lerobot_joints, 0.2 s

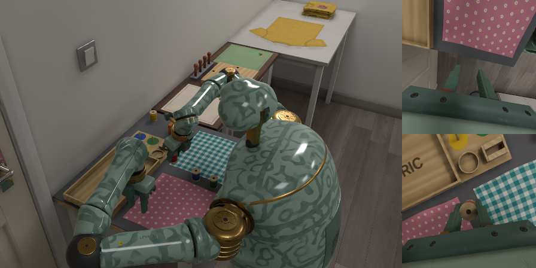R joints 117 36 -93 127 -138 111 67, 493 -125 74, 31 -6 -95, -21 -98 -1, 30. L joints 115 48 -78 127 149 -127 36, 433 181 131, -1 1 -100, -100 1 1, 36. Torso joints 150. Base. Camera -88 808 1004, 36 -71 -60, -89 -45 1
{"right_j1.pos": 116.8, "right_j2.pos": 35.7, "right_j3.pos": -93.2, "right_j4.pos": 126.6, "right_j5.pos": -137.8, "right_j6.pos": 111.1, "right_j7.pos": 67.1, "right_grip.pos": 27, "left_j1.pos": 115.2, "left_j2.pos": 47.6, "left_j3.pos": -77.6, "left_j4.pos": 127.0, "left_j5.pos": 149.4, "left_j6.pos": -126.8, "left_j7.pos": 35.9, "left_grip.pos": 32, "t1.pos": 149.7, "forward.pos": 0.0, "left.pos": 0.0, "turn_left.pos": 0.0}

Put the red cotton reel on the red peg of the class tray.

{"right_j1.pos": 118.4, "right_j2.pos": 34.3, "right_j3.pos": -92.9, "right_j4.pos": 116.3, "right_j5.pos": -135.7, "right_j6.pos": 112.0, "right_j7.pos": 63.7, "right_grip.pos": 18, "left_j1.pos": 115.2, "left_j2.pos": 47.6, "left_j3.pos": -77.6, "left_j4.pos": 127.0, "left_j5.pos": 149.4, "left_j6.pos": -126.8, "left_j7.pos": 35.9, "left_grip.pos": 32, "t1.pos": 149.6, "forward.pos": 0.0, "left.pos": 0.0, "turn_left.pos": 0.0}
